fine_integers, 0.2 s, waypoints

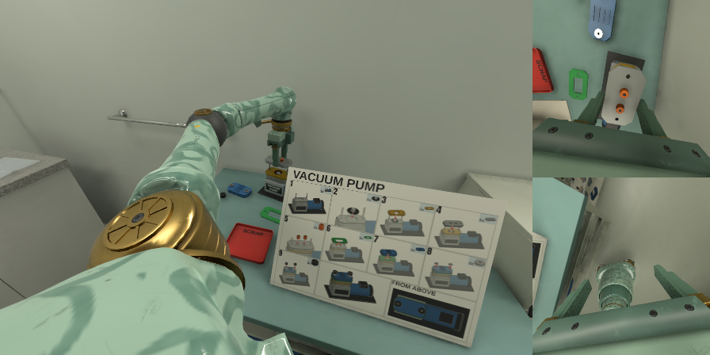R 448 -157 1024, 0 0 -100, 0 -100 0, 110. L 421 673 1003, 0 1 -100, 81 59 0, 56. Base. Head 67 33. Camera 115 82 1358, 33 77 -55, 92 -39 0
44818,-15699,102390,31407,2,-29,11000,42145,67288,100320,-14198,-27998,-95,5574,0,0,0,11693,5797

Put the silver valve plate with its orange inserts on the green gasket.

44783,-15733,102394,31413,4,-16,11000,41654,66434,101960,-14206,-27986,-100,4673,-3,2,2,11689,5798
